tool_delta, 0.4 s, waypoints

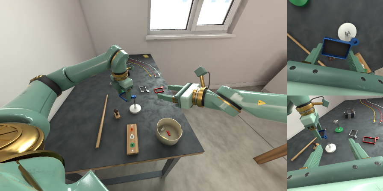R 97 263 330, -69 34 64, 68 0 74, 71. L -103 343 387, 1 100 2, 74 0 -67, 64. Camera 449, 0 65 76, 100 0 0

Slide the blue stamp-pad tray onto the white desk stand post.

L500499510500500500490
